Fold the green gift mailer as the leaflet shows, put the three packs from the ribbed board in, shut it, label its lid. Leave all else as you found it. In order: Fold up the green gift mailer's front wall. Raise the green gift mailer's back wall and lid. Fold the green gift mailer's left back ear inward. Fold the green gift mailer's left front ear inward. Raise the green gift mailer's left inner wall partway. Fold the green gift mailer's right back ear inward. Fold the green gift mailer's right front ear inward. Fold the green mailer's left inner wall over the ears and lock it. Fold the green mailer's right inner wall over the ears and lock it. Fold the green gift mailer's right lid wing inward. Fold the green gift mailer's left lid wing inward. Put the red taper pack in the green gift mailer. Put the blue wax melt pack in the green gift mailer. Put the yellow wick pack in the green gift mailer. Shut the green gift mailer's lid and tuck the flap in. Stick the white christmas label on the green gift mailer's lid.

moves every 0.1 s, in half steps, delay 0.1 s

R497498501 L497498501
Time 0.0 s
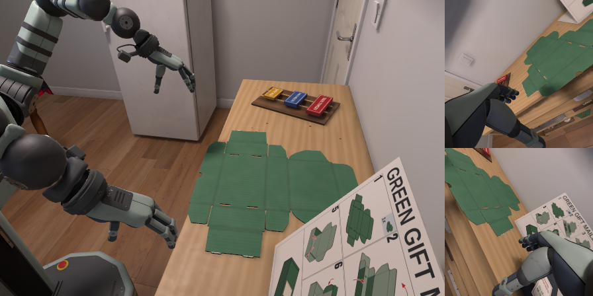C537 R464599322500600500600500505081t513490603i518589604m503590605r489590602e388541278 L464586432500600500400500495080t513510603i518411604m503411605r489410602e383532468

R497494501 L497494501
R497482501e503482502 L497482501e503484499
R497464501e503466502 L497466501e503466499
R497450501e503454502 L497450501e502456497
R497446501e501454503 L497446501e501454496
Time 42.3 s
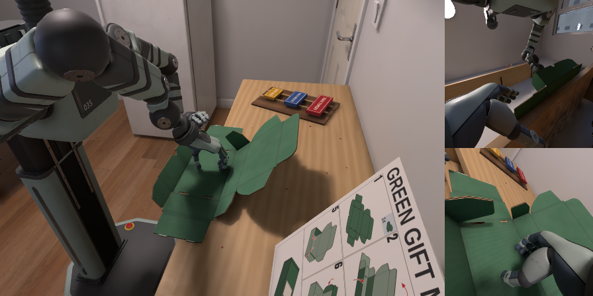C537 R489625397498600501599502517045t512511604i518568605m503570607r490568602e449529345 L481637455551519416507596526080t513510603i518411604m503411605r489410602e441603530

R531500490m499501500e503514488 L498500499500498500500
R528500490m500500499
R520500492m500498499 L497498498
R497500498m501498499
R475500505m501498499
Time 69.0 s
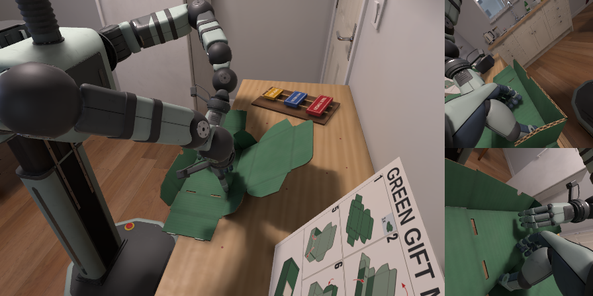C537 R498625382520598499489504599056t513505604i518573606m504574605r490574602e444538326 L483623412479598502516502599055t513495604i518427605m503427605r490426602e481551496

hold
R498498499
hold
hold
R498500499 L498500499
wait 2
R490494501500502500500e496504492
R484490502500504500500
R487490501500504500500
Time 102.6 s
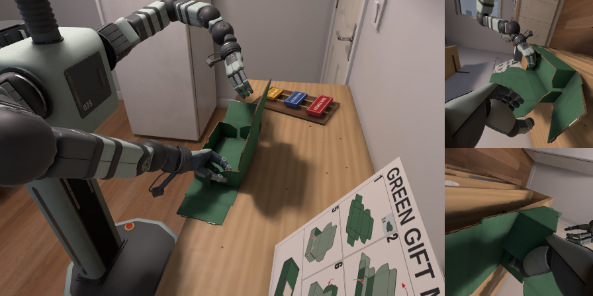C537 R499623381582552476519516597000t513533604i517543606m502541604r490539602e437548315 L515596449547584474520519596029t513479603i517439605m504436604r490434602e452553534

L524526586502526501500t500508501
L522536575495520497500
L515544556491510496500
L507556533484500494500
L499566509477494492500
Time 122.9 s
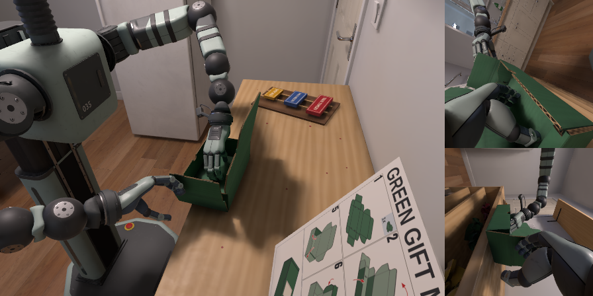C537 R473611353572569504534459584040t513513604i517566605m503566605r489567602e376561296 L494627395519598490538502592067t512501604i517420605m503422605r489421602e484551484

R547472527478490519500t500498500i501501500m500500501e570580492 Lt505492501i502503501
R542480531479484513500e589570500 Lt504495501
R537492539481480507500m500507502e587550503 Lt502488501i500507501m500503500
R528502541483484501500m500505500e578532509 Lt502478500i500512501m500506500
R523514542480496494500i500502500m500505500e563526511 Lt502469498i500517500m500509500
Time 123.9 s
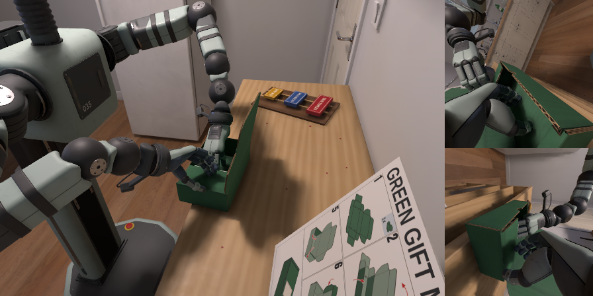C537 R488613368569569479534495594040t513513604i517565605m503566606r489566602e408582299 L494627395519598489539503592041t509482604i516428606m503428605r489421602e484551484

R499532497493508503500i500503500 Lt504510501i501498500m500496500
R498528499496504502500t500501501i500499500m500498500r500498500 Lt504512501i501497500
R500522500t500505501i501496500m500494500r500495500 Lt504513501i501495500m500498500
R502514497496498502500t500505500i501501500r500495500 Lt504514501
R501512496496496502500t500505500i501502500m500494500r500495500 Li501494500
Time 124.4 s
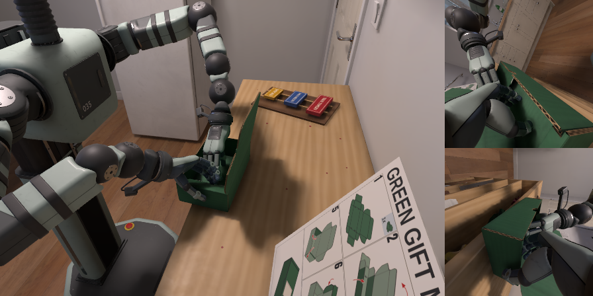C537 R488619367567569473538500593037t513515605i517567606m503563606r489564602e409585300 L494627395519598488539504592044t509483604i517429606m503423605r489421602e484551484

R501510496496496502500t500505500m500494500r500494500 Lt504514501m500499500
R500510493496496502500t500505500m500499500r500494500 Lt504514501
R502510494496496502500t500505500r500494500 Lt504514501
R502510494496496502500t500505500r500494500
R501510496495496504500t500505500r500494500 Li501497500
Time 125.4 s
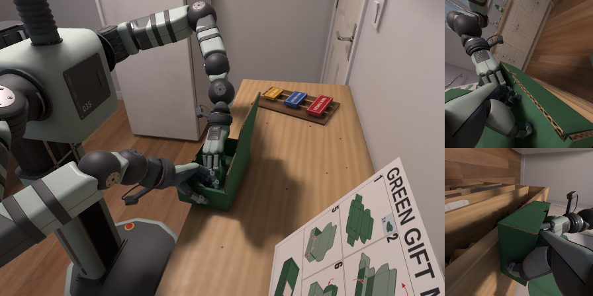C537 R488622364567569473531507595022t512528604i518565606m503559606r489558602e408584300 L494627394519598489539503592051t508487604i517424606m503422605r489421602e484551484

R501498498499498502500t502510497i500495499m501493498
R501496498497498501500t502511497
Rt502512496i500495499m500492497
R500496500t501512496i500494499m500491497r500499500
R501496498499498502500t501513495i500493499
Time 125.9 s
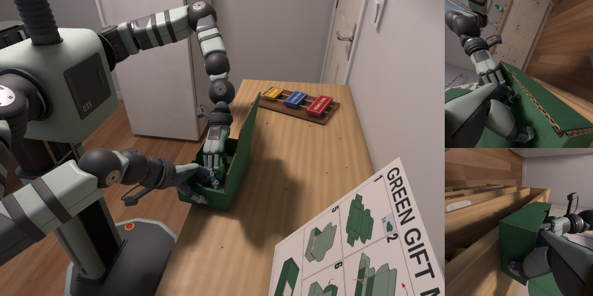C537 R488622364567569473529509595018t513530603i518563605m503558605r489556601e408583299 L494627395519598489539503592060t509495604i517423606m503422605r489421602e484551484

R500496500t501514495i499493499
Rt500515494i499492499m500491497r500499500
Rt500516494m501490497
Rt500517493i500491498r500498500
Rt500518493i500490498m501489497
Rt500519492i500489498m500488496r500498500
R500498500t500520491r500498500
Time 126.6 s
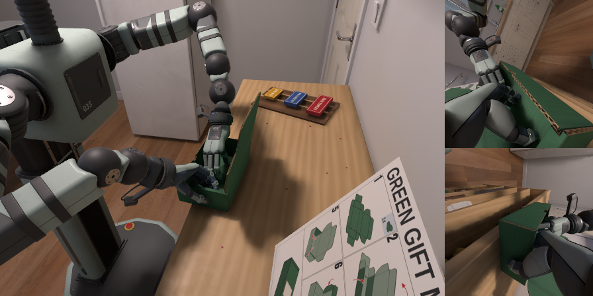C537 R488622364567570473528509595016t514530603i518561605m504557606r489554601e408583299 L494627395519598489539503592064t509498604i517422605m503422605r489421602e484551484

Rt500522490i500488497m500487495r500498500
hold
Rt500524489i500487497m501487495r500498499
hold
hold
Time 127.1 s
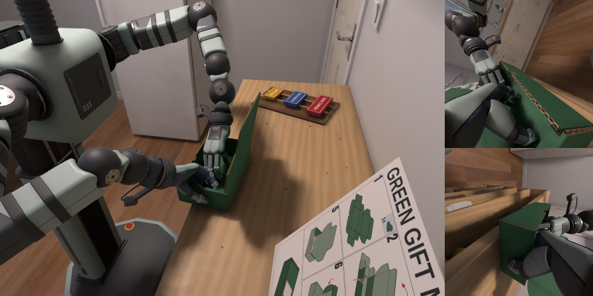C537 R488622364567570474528509595015t514531604i518561605m503556606r489551601e408583299 L494627395519598489539503592064t509498604i517422605m503422605r489421602e484551484

hold
hold
hold
R501498503
R501496503
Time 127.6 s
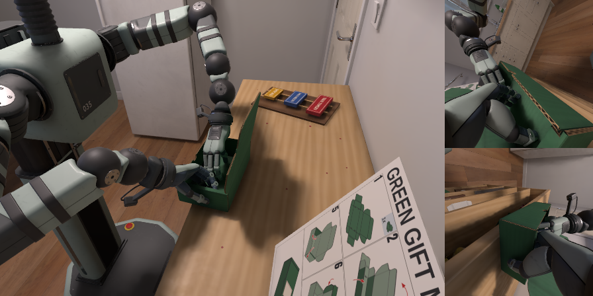C537 R488622363567570473528509595011t514532603i518558605m503554605r489551601e408583299 L494627395519598489539503592064t509499604i517422605m503422605r489421602e484551484

Rt499523488m501489495r501498500
R501494503t500526486i499489497m501488495
R501492506t500529483i499488496m500488494r501497499
R501490506t501529482m500488494r500496499
Rt501530482i500489496m500486494r500495498
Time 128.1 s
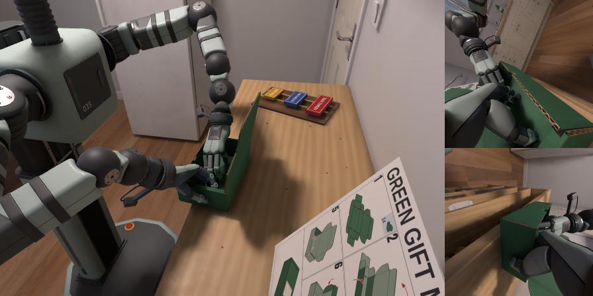C537 R488622363566570473529510595004t514535602i517552604m504551604r490550601e409582299 L494627395519598489539503592064t509499604i517423605m503422605r489421602e484551484

hold
Ri500488496
Rt501531481i499489496m500486493
R500494507499500497500t499527485i499491497m500488495
R500502507497500493500t497521490i499496499m500490496r500497499
R500510507498500489500t497516493i500498500m501491497
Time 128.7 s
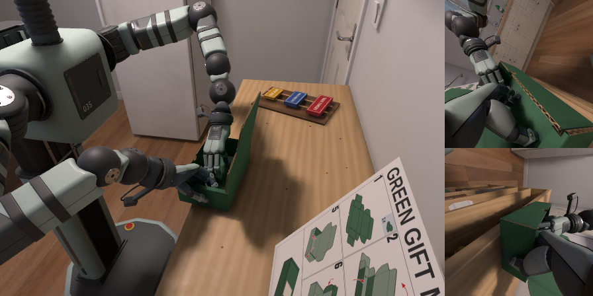C537 R488622363567568472529510595004t514535603i517552604m503551605r490550601e408583299 L494627395519598489539503592064t509499604i517423605m503422605r489421602e484551484

R498516506498500489500t496513494i500501500m500492496r500498500
R498522506497500491500t497511495i500502500m500493497
R499526504496500492500t498510496i500503500
R499528504496500492500t500509497i500499500m501495498
R501528503t504512496i500499500m501496499r500500501
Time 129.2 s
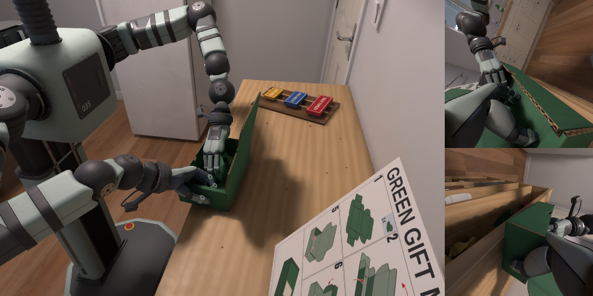C537 R488623364574561470531509595007t509532604i517554604m503550605r490549601e404585299 L494627395519598489539503592064t508499604i517423605m503422605r489421602e484551484

R499526502t505512496i500499500
R499526502t505512496m500497499
Rt504511496i500501500r500499500
R499526502
hold
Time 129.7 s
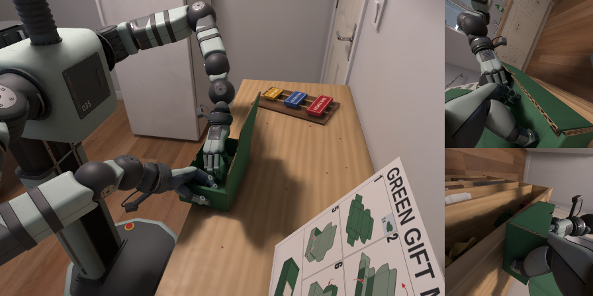C537 R488624364573562470531509595007t509532604i517554604m503550605r489549602e405585299 L494627395519597489539503592064t508499604i516422605m503422605r489421602e484551484

Rt504511497
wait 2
R507516500496492499500t505515495i500498500m500496499 L503514507503496502500m500499500
R516506498495488504500t506526487i500491497m501493496r500498499 L506504506503492502500t504501501i501499500
R521496497495486504500t509536477i500485494m501489495r500497499 L508494503501492503500t504503501i501498500m500498500r500499500
R524490497498488503500m501488494 L509486501501492503500t503502500i501500500m500499500r501500500
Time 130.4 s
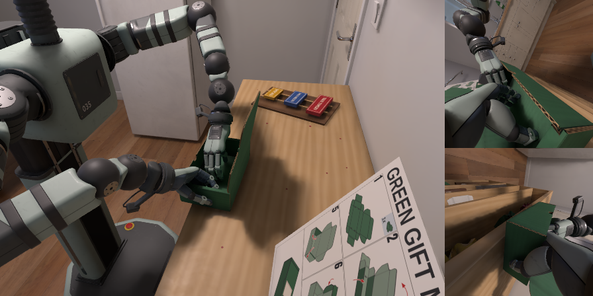C537 R490623363572564474525512596004t511534603i518552603m504550605r489549602e407584299 L495627395518598490535503594065t511499604i517421605m503421605r489421602e484551484

R527490496499490502500t507534478i499486494m500486493r501494498 L513486502500492500500t502501500
R531492494500492500500 L516492501498492499500i500501500
R534496492500492500500t506533479r501493497 L519498501500492500500m500501500
R539498492501494498500i499485494 L522502500500492500500
R541500493501494498500 L524502499500494500500
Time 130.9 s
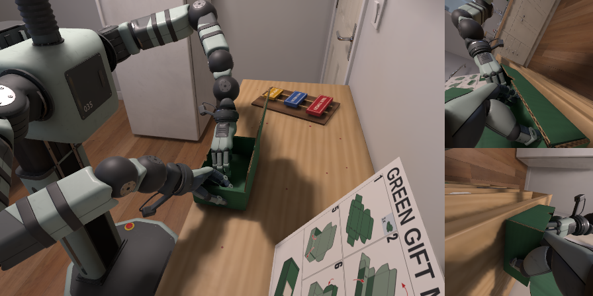C537 R500622361573565479517512598003t511535603i517552603m502550605r490548602e412583301 L500625395519598492528503596066t512500604i518421605m503421605r490421602e484550484

R541500493500494500500e525512512 L523504501500494500500
R539498492498494499500 L522502500500494500500
R535498495501494498500t504527486i501488496m502489496r500497499 L521504502498494499500
R521496497501496498500t501510497i501496499m501496499r500499500 L512510501
R507494500t500499500i500501500m499500500r500501500 L503516502
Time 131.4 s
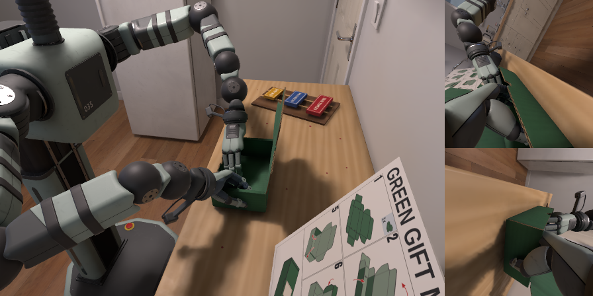C537 R509622359574565483512512599004t511534603i517552604m502550605r489549602e418585303 L506626395519598492524503597066t513501604i518421605m503422605r490421602e484551483

R499492502m499500500 L499520502
R499490502t500500499m499501499 L498526503
R499476502t499500499i499501500m500501499r500501500 L499524504502500501500t501497501
R499464502t499498499i499503500m500503499r500503500
R498458499500496500500t500491500i500509501m500507500r500508500 Lt502495501
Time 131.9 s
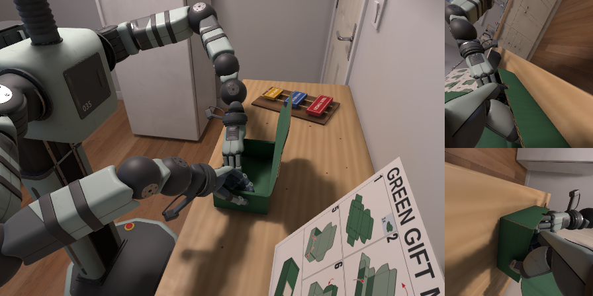C537 R509617359574565483512512599009t511531603i515554604m501552605r489550602e418582303 L506627394520598493524502597069t511503604i517421605m503422605r490421602e484551481

R498460496502492501500t501483500i501513501m501510500r500510500
R495464489502486501500t501483501i502515501m502511500r500513500 Lt502494501
R496470485503478499500t501486501i502513501m502510501r500512500
R494478479504470501500i501508501 Lt503493501
R496482478504466501500i501503500e493470493
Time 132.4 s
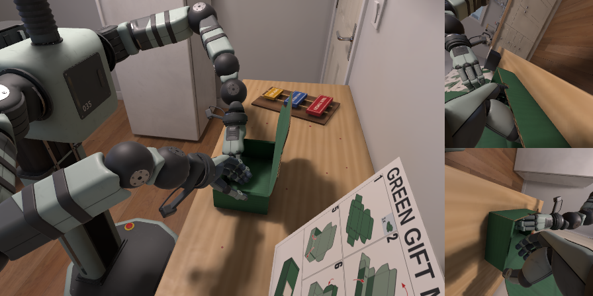C537 R507608356576565497496510599045t512512604i517573606m503566605r489566602e417577301 L506627394520598493523502597068t511502604i517421605m503422605r490421602e484551481

R496484481504468501500i500499500e493448493 Lt503492501i501501500
R498486484503474499500i500497499e497426491
R498488484503478499500i500497500e497422498
R497490483504476501500i500497500e502428504 L500524507t503491501
R495488482504474501500i500498500e506430509 Lt503491501
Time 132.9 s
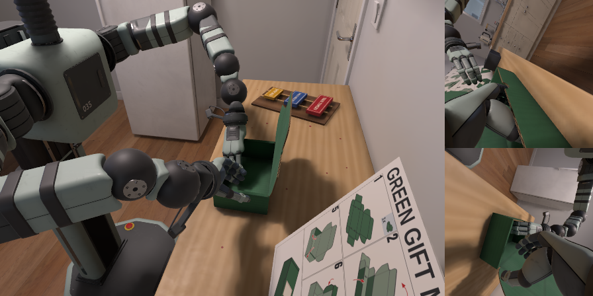C537 R506604352574565518471506596045t512511604i517570605m503567606r489568602e416560300 L506627394520598493523502597068t512502604i518420605m503422605r490421602e484551481

R496486481503470499500i500497500e515430517 Li500502501
R496486478504468501500e522440522 Lt503490501
R496486473504466501500e528458523
R505486474504468501500e537476524 Lt503490501i500503501
R520488477503472499500e547492527 Li500503500
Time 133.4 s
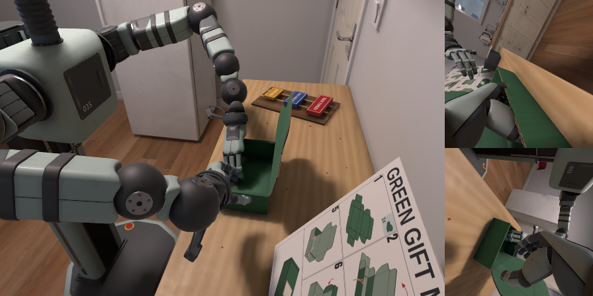C537 R506599347566563541445503584044t512511604i517568605m503567606r489568602e422547305 L506627394520598493523502597068t512501604i518420606m503422605r490421602e484551481

R540496483503484499500e557506531 Lt504489501i500504500
R555500489502494501500
R539502495
R516500501500500500500 Lt504488501
Li499504501
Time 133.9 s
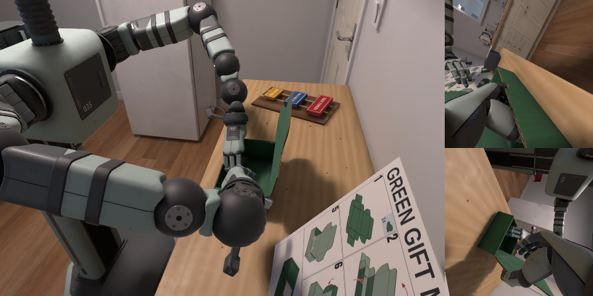C537 R514599344562563547439501579044t512511604i517567605m503567606r489568602e432549311 L506627394520598493523502597068t513502604i518420605m503422605r490421602e484551481

Lt503488501i499505501
R504500501
R527504503 Lt504487501
R548508511
R547514527
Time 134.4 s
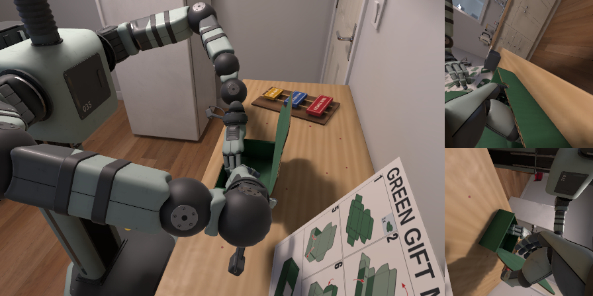C537 R519599345563562547439502579044t512511604i517567605m503567606r489568602e437551314 L506627394520598493524502597068t512501604i517421605m503422605r490421602e484551481

R534514539 Lt504486501i500505500
R514506543 Lt504486501i500505500
R498500542
R478496533e489476495
R462494525500504500500e477462487 Lt504486501
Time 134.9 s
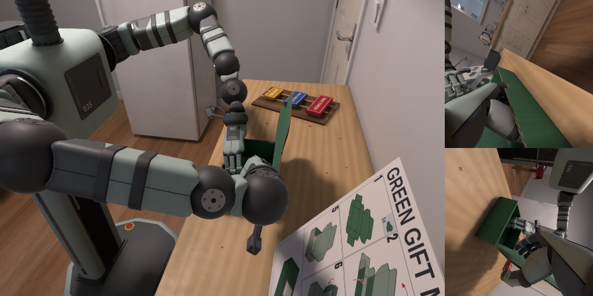C537 R522601355563563546439502579044t512511604i517567605m503567606r489568602e439550317 L506627394520598494523502597067t513501604i517422605m503422605r490421602e484551481

R458492530500512500500 Li501504501
R465492542500520500500 Lt504485501
R479494553500522500500t499502500
R493496558500524500500t499503500
R509498559500526500500
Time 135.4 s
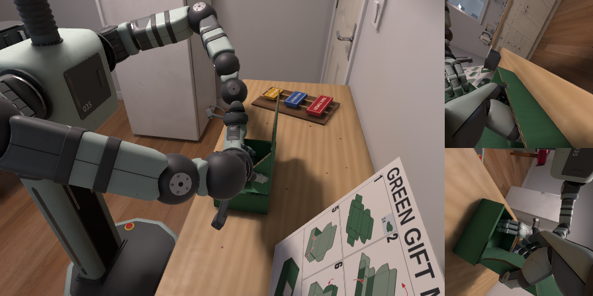C537 R515599364570562535454502589051t514503604i517567605m503567606r489568602e431539314 L506627394520598493523502597067t513501604i517422605m503422605r490421602e484551481

R520500559500526500500t498510500 Lt503484501
R534502554500526500500t497513500
R542504545500526500500t497514500 Li502501500
R540504529500520500500t498516500
R534504513499512502500t498514499 Lt504490500i502500500
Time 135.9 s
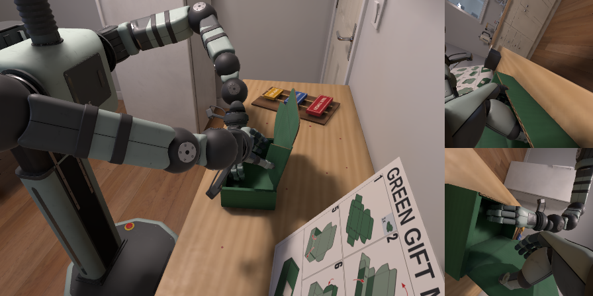C537 R523600374576562518476501597045t512510605i517567605m503567606r489568602e436537319 L506627394520598494523502597061t512496605i517424606m503422605r490421602e484551481

R523502506t499511499
R511500502498502499500t499506499 Lt505492500i502500500
Lt505493500
Rt499499500 Lt505494501i502500500
Rt499497500 Lt505495501i502499500
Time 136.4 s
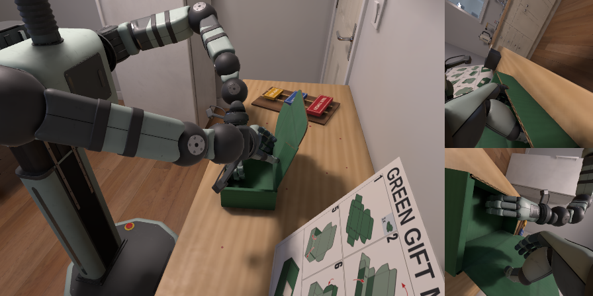C537 R526600375577562515479502598036t512519604i517567605m503567606r489568602e438537321 L506627394520598494523502597061t512496604i518423605m503422605r490421602e484551481

R496500502t499496500e499508494 Lt505495501
R476498503t499494501 Lt505496501
R451496501t499494501 Lt505497501
R435492493t500495501 Lt505498501i501498500
R432492483t501496500 L496522507i501497500m500499500
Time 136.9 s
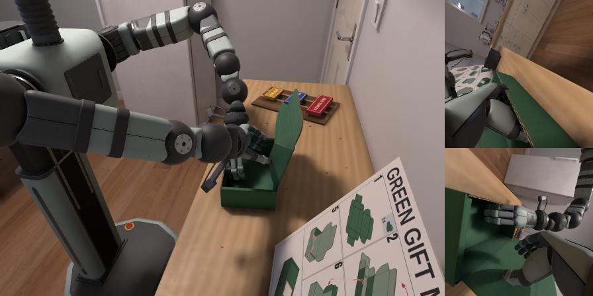C537 R517599375577562515479502598043t511512605i517567605m503567606r489568602e431535316 L506627394520598494523502597061t512496605i518423605m503422605r490421602e484551481

R442492478501502506500t501495500i500504500m500504500r500504500 L506504506t506501500i501495500m500498500r500498500
R453492481501506513500t501492500i500507500m500507500r500507500 L516484508t506500500i501497500m500499500r499500500
R469496489502512523500t501490500i500510500m500510500r500510500 L518456509t505502500i500499500m500501500e497488512
R481496499500516529500i500508500m500508500r500508500 L509434511t498501500i499501500m500502500r500502500
R487498506501520532500 L499428512497504498500t496498499i499505500m500505500r500505500
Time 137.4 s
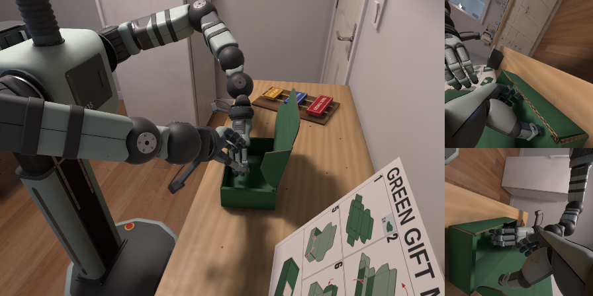C537 R506598370568573510487498599062t513502605i518577606m503576606r489577602e422530313 L510619396519598493523502597064t517497605i519419605m503421605r489421602e483548483

R489498505501520532500 L496434514496506495500t495494499i499508500m500508500r500508500
R491500503502520533500t500499500 L498452521492514490500t497493499i499511500r500510500
R491502503502520533500 L504470529490520486500t498497500i500505500m500505500r500505500
R491502503501518532500e514496514 L510484536488524485500t500497500i500504500m500505500r500504500
R492502504501518532500 L512488537487528484500t500496500m500501500r500502500
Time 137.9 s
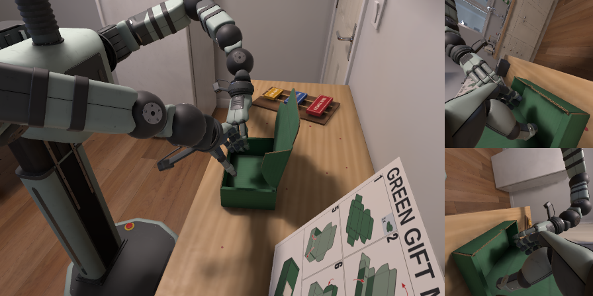C537 R503599370545589501506496600066t513500605i518578605m503578606r489579602e424527317 L511608401527595483537506593048t513491604i518429606m503430605r489430602e480543492

R492504504502518530500 L512490537486528481500t501483498i500509499m500504499
R496508507501518527500 L512490537485528480500t500499500i500502500m500501500
R504518515500512522500 L512492537486528481500
R514532522500508514500 L513492535486528481500
R523544527 L513492535486528481500i500499500
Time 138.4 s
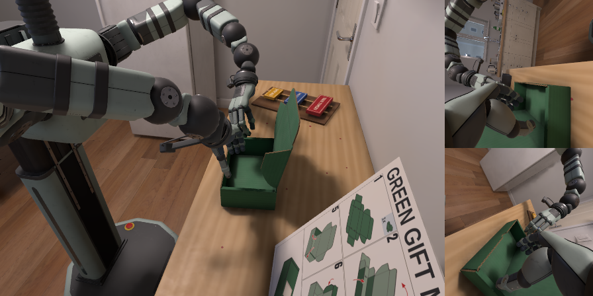C537 R503603373524597497520498598066t513500605i518578605m503578606r489579602e431527322 L515605410535586463561509579042t513487604i518433605m503432605r489432602e477545502

R524552528502502501500 L513492535488528482500t500502500
R519560522 L513490535486528481500
R513564513 L513490535486528481500
R508564506 L513492535486528481500
R503560502 L514492533488526482500
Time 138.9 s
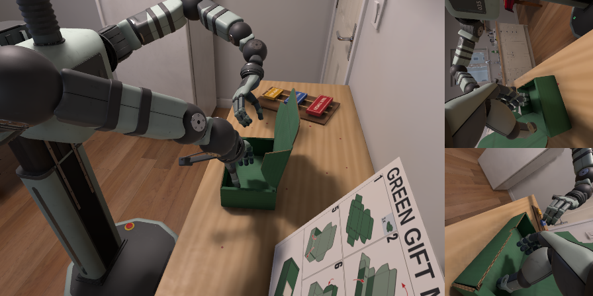C537 R508619378523597497521498598066t513500605i518578605m503578606r489579602e441535326 L519603419537574443580506559044t513489604i518432605m503432605r489432602e475546507

R501538498 L520492528489524483500
R498514499 L527492518490520486500
L537492506492514490500e518500466
L548494496496508495500e522502452
L558494488499504497500e530514441
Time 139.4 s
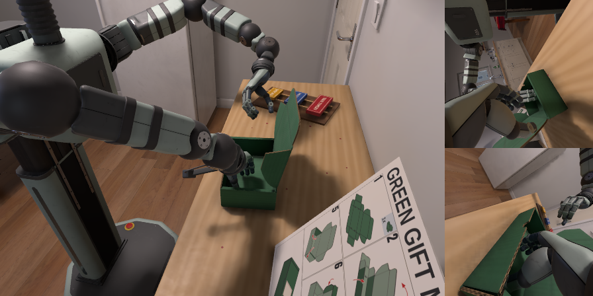C537 R509624378523597497520498598066t513500605i518578605m503578606r489579602e443538326 L528600422534565432589500545044t513489604i518432605m503432605r489432602e477546502

L559496484e530524438
L536496486
L511498495
hold
hold
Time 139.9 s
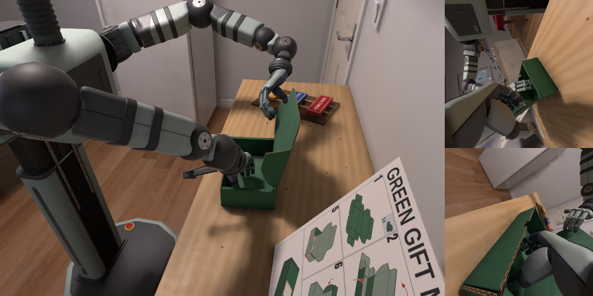C537 R509624378523597497521498598066t513500605i518578605m503578606r489579602e443538326 L536600420534565432589500545044t513489604i518432605m503432605r489432602e481549494

hold
hold
hold
R498500499 L497498498
hold
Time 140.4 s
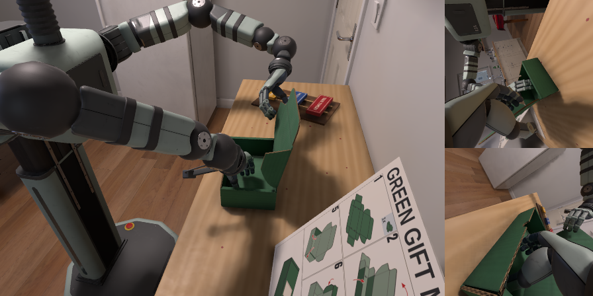C537 R509624378523597497521498598066t513500605i518578605m503578606r489579602e443538326 L536600420534565432589500545044t513489604i518432605m503432605r489432602e481549494

hold
hold
R502506501500488500500
R506514502500480500500 L497500498500498500500
R504522501500484500500 L492508490500490500500
R500526500 L486514481500482500500
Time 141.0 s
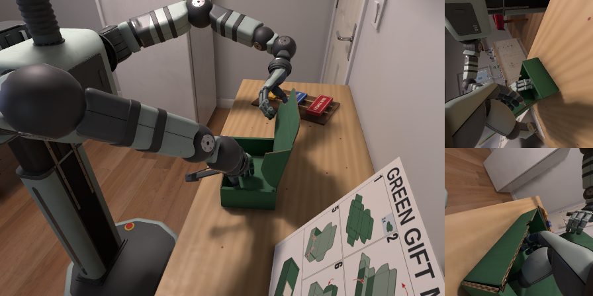C537 R510626378523597499512498599068t514498604i518578605m503578606r489579602e445540328 L536600419535565432589500546044t513489604i518432605m503432605r489432602e481548495

R498528496t498504500 L481512471500486500500
L481504463500494500500
Rt499512501i501496500m500498499 L471498471500498500500
Rt500518501i501492500m500496499 L460494485500496500500
L454494486500490500500e481468521
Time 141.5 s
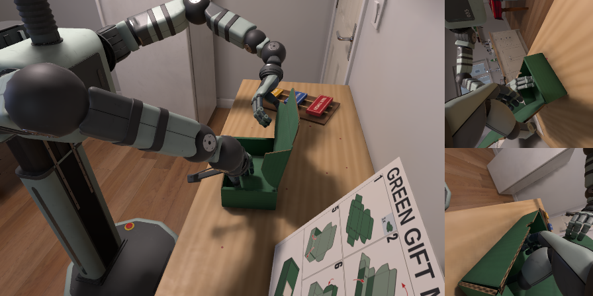C537 R510626379524597499511499599069t514497604i517579605m503577605r489579602e446540329 L530601413541564436584500554045t513490604i518432605m503432605r489432602e479545497

Rt499514501i500494501m500499500 L455492474500482500500e482468517
Rt499511501i500496501m500501500 L460492459500476500500t499498500
Rt500508501i500498501m500502500 L471494447500474500500t498496500
Rt501505501 L487496441500474500500t497493500
Rt502502500i500499500m500502500 L501498438500474500500t497492500
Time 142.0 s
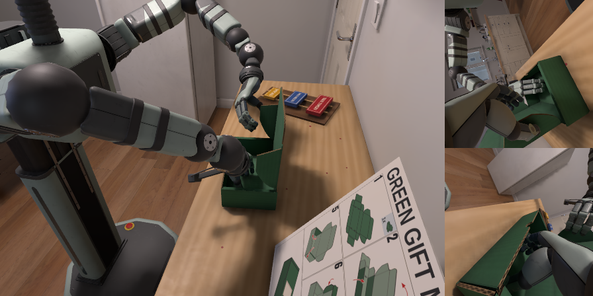C537 R510626379524597499510498599062t510502604i517577605m503576605r489579602e446540329 L520600405553564445572500569049t515494604i518432605m503432605r489432602e476539498

Ri501500500 L514502440500472500500t496491500
Rt503501500 L524504446500472500500t497490500
L531504461500480500500t497492499
Rt503500501 L532504478500488500500
Rm500501500 L521502490
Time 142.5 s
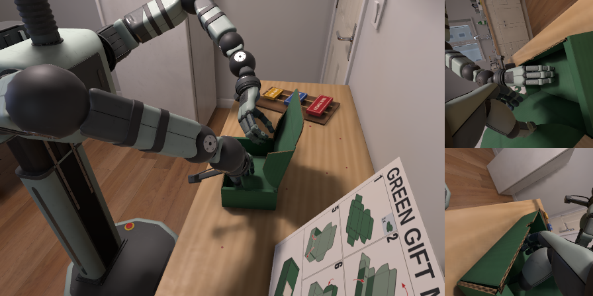C537 R510626379524597500510498599063t509502604i517578605m503577605r489579602e446541329 L526601393564565458555500583040t512485604i518432605m503432605r489432602e479538488

Lt499500500
L503500499500500500500t499502500
Lt499503501
Lt499504501
Rt504500500 Lt500505501
L503502499t500505500
